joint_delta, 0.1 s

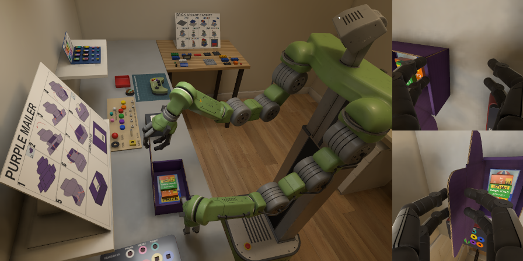R joints -16 31 55 40 128 126 -31, 698 -59 1053, 44 -1 -90, -90 1 -44, 21, tips 19 -19 146, 18 18 147, -18 18 147, -18 -18 147. L joints 7 22 22 68 146 148 31, 578 159 843, 0 -41 -91, 2 91 -41, 96, tips 18 55 147, 18 -57 146, -18 -57 146, -18 55 147. Torso joints 663. Base. Camera 752 622 1767, -23 -70 -68, -97 22 11

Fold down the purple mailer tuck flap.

R466507491499487500528492t500504500i500495500m500495500r500505500 L498498498501499495504498t500499500i500502500m500502500r500500500 B500500500
